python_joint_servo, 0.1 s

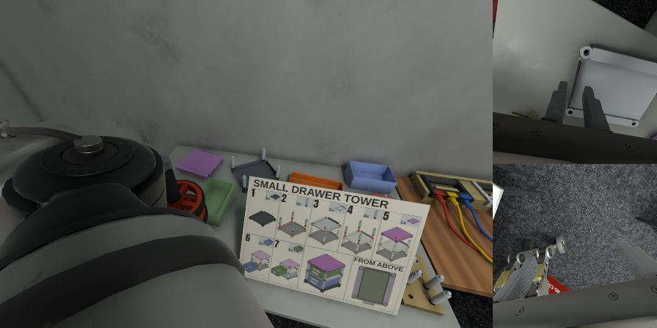R joints -5 110 10 106 110 -88 18, 359 -428 353, 0 0 -100, 0 -100 0, 110. L joints 78 132 -125 99 93 -45 -73, 19 594 80, 0 0 -100, 59 81 0, 23. Torso joints 469. Base. Head 56 40. Camera 88 70 592, 43 63 -64, 83 -56 0
right.servo_j([-0.092, 1.915, 0.166, 1.853, 1.918, -1.538, 0.321])
right.gripper.move(0.110)
left.servo_j([1.361, 2.300, -2.183, 1.723, 1.619, -0.791, -1.270])
left.gripper.move(0.023)
torso.move(0.469)
base.move(0.000, 0.000, 0.000)
head.move(0.976, 0.697)

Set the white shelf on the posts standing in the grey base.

left.servo_j([1.366, 2.294, -2.190, 1.715, 1.619, -0.789, -1.273])
head.move(0.974, 0.697)
